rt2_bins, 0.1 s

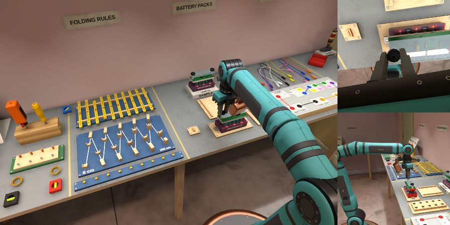R 443 -247 125, 0 0 -100, -31 -95 0, 25. Camera 63 454 809, 54 -51 -67, -69 -72 -2

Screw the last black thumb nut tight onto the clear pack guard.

0 128 128 128 128 128 147 218
